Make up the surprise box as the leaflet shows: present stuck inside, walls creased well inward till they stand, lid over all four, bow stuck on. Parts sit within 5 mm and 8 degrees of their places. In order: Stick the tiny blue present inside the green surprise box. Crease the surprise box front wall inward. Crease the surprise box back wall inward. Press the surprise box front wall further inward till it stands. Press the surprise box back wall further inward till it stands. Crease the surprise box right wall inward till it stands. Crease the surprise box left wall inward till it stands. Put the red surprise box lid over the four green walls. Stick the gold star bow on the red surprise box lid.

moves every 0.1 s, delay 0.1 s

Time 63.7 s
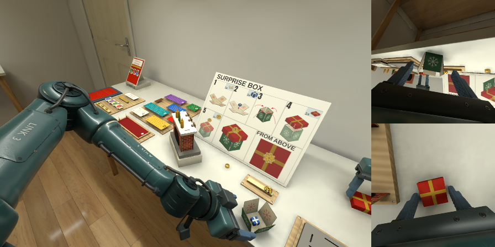C534 R637624327493599488413500550067e618550264 L538613309573567515480500598090e438543331

R500506500
hold
hold
R500500500500500500496
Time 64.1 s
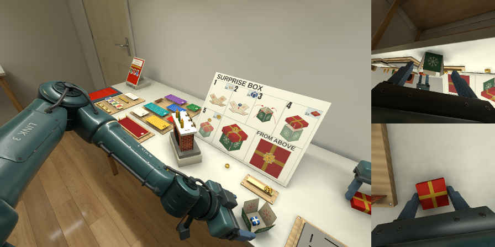C534 R637626327493599488413500550066e617552265 L538613309573567515480500598090e438543331

hold
R500500500500500500496
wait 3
R500495500500500500496 L508507500
R498489500 L515515501
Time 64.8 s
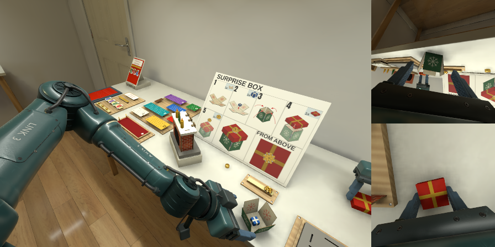C534 R637626327493599488413500550061e617552265 L538613309573567515480500598090e438543331

R485481498500503501500e509482492 L518517502500499500500
R471475495499506502500e513480486 L515514502
R462476493498511503500e512482485 L512511501
R458482492497515504500 L509510501500500500461
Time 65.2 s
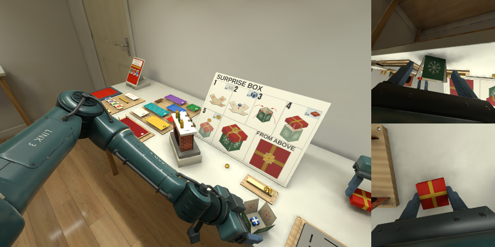C534 R631619326491599488415499553061e620546261 L544619310573567516479500598090e444549331

R457485493496517504500 L506505502
R456487493496517505500
R455488494497517505500
R455489494497517505500
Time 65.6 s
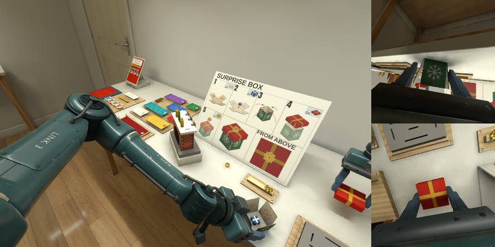C534 R613611323483598486430498571061e623541257 L547621310573567516479500598068e447550331

R456490494497517504500
R455491493497517504500e502494496
R455491494497517505500e501494498
R455491494497517505500e500495500
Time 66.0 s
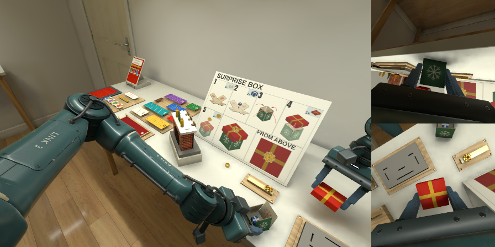C534 R595607320475596488449497586061e625540255 L547621310573567516479500598051e447551331

R455493494497517505500
R455493494497516504500
R454495494497513503500
R456497494498509502500
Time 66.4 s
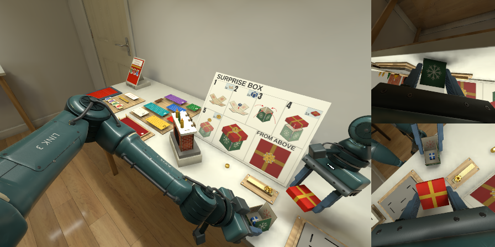C534 R576604318466594491471499596061e625539255 L547622310573567516479500598051e447551331

R472499495499505502500
R490500498
hold
hold
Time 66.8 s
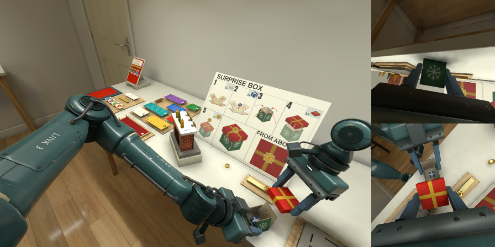C534 R564604316463593493480500598061e623539257 L547622310573567516479500598051e447551331

R493508500499498500500
R486516500499497500500e492504513
R482518498499497499500
R482514496
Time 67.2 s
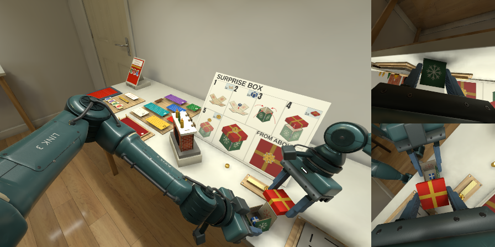C534 R561607316463592491478501597061e622540260 L547622310573567516479500598051e447551331

R482511495
R484507496
R487504497
R490502497
